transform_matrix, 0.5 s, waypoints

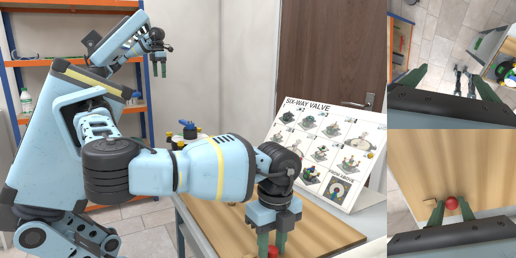R 338 -681 27, 2 0 -100, 100 -10 2, 35. L 489 317 346, 0 0 -100, 0 -100 0, 110. Base. Camera -23 -1013 442, 45 85 -28, 88 -48 -3
right matrix: 0.095 0.995 0.016 0.338 0.995 -0.095 0.004 -0.681 0.006 0.016 -1.000 0.027; gripper: 0.035
left matrix: 1.000 0.002 0.001 0.489 0.002 -1.000 -0.001 0.317 0.001 0.001 -1.000 0.346; gripper: 0.110
base: 0.000 0.000 0.000

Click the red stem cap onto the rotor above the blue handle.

right matrix: 0.095 0.995 0.016 0.339 0.995 -0.095 0.004 -0.681 0.006 0.015 -1.000 0.030; gripper: 0.000
left matrix: 1.000 0.002 0.001 0.489 0.002 -1.000 -0.001 0.317 0.001 0.001 -1.000 0.345
